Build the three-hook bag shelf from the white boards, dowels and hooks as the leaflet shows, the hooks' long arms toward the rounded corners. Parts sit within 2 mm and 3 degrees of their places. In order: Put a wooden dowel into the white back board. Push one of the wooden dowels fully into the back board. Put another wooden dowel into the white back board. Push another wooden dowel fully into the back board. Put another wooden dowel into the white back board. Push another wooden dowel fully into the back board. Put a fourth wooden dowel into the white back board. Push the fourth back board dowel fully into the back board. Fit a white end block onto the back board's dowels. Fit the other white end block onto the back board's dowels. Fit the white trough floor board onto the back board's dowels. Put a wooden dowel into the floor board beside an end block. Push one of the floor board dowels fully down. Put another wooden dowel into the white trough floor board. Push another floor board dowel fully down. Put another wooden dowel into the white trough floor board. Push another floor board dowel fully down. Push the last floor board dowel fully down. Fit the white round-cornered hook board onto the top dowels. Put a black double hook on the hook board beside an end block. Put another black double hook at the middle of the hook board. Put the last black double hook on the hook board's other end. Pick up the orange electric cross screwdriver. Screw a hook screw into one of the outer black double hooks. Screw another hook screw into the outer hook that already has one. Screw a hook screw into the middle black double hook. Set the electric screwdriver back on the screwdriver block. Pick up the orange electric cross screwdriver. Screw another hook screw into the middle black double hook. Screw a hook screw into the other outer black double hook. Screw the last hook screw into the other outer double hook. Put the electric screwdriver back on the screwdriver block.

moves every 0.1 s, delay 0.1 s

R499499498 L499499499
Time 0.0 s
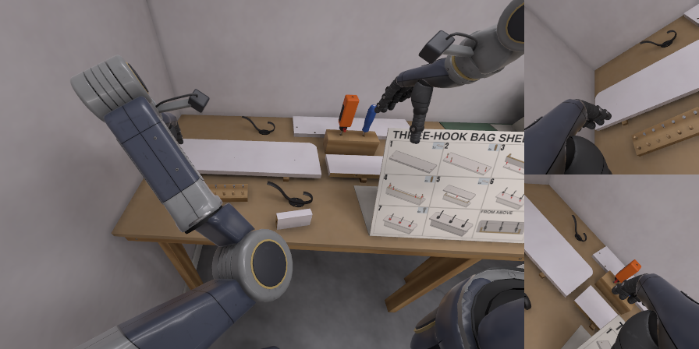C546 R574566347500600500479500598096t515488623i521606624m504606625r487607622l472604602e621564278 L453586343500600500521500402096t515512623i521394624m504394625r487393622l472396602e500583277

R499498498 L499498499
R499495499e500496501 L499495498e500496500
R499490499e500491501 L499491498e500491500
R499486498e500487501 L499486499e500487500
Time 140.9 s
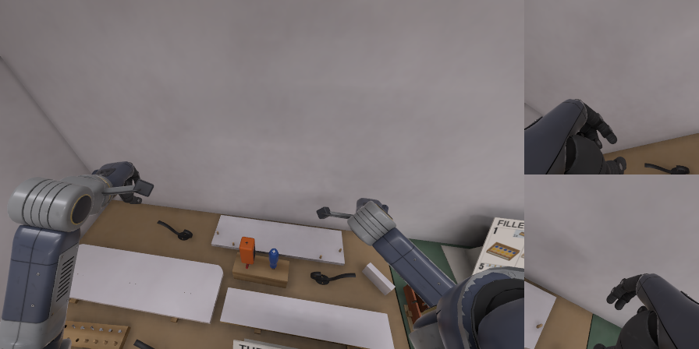C546 R579648334528596499537490592053t515516624i524584625m506583625r490540566l479540559e604618250 L427607331495597525520526405009t515471625i516436625m506456574r490459566l479461559e411622247

R516535491490513490500t500502500i500495500m500495500
R517536492489513490500t500503500i500496500
R516536492489513491500i500497500
R517535492490513491500t501514498i500492499m500492498r500500498l500500498
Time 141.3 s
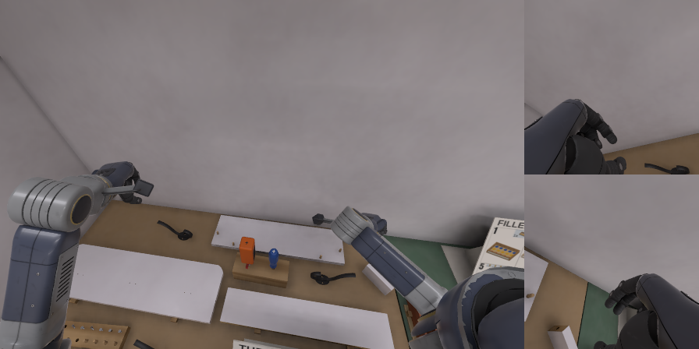C546 R586663330539589478554498584043t515518624i524576626m506575625r490540566l479540559e600621255 L427607331495597525520526405009t515471625i516436625m506456574r490459566l479461559e411622247

R517536492490512491500t500504499i500497499m500497499r499500500l500499500
R517536492490512491500t500498500i500501500m500501500r500500501
R517536492491513490500l500500501e486503524
R517535492491512491500i500502501
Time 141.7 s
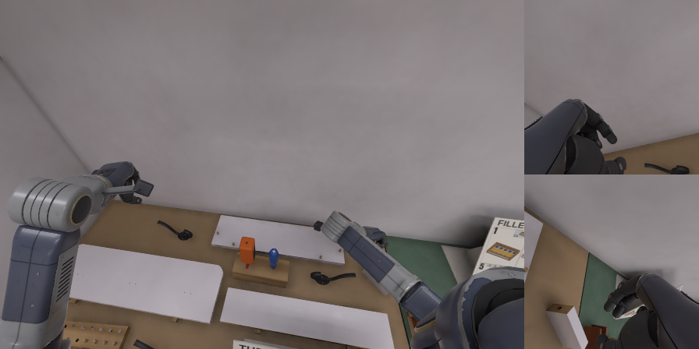C546 R594679326544578456569501572032t515524623i524572625m506571624r490540565l478539559e593624262 L427607331495597525520526405009t515471625i516436625m506456574r490459566l479461559e411622247

R516532493491511492500
R512524494493509494500
R507515495496506496500
R504506497
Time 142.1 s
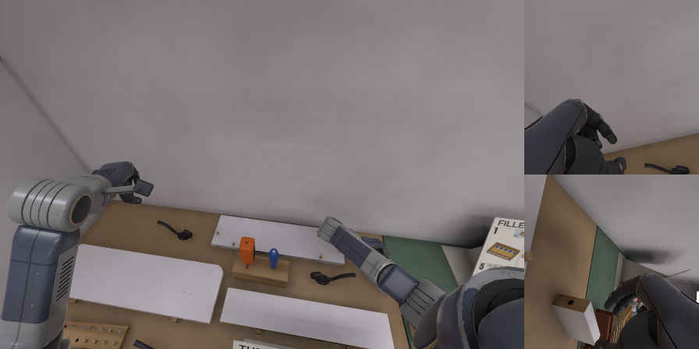C546 R601692322544566439581501559039t515520624i524574626m506574625r490540566l478539559e586625272 L427607331495597525520526405009t515471625i516436625m506456574r490459566l479461559e411622247

hold
hold
hold
hold
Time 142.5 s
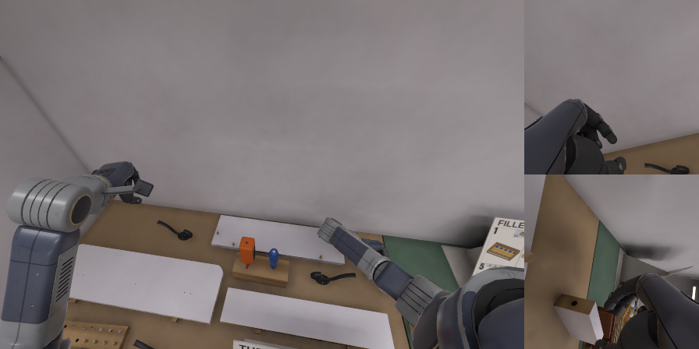C546 R602694322544564437582500557039t515520624i523574626m506574625r490540566l478539559e585625274 L427607331495597525520526405009t515471625i516436625m506456574r490459566l479461559e411622247

hold
hold
R499500499
hold
hold
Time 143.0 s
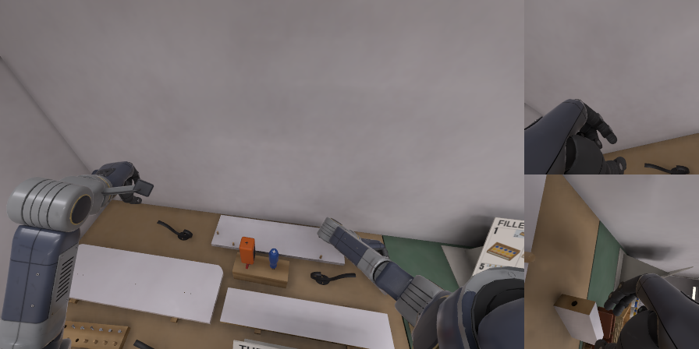C546 R602694322544564437582500557039t515520624i523574626m506574625r490540566l478539559e585625274 L427607331495597525520526405009t515471625i516436625m506456574r490459566l479461559e411622247

R500499499
hold
R500504500
R501513500500501499500
R501519500
